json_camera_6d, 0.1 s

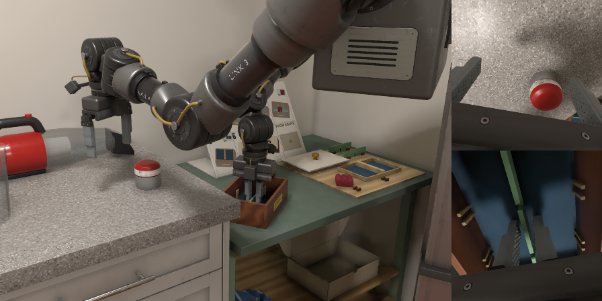R 78 140 1272, -1 95 31, 92 12 -37, 18. L -269 -12 1052, -1 95 31, 46 -27 85, 110. Base. Camera 1339, 1 -95 -31
{"right": {"position": [0.078, 0.140, 1.272], "rotation": [0.387, -0.280, 0.879, 0.922, 0.125, -0.366], "gripper": 0.018}, "left": {"position": [-0.269, -0.012, 1.052], "rotation": [-0.889, -0.150, 0.434, 0.459, -0.275, 0.845], "gripper": 0.110}, "base": [0.000, 0.000, 0.000]}

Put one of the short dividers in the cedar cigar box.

{"right": {"position": [0.078, 0.116, 1.264], "rotation": [0.387, -0.281, 0.878, 0.922, 0.127, -0.366], "gripper": 0.018}, "left": {"position": [-0.269, -0.012, 1.052], "rotation": [-0.889, -0.150, 0.434, 0.459, -0.275, 0.845], "gripper": 0.110}, "base": [0.000, 0.000, 0.000]}
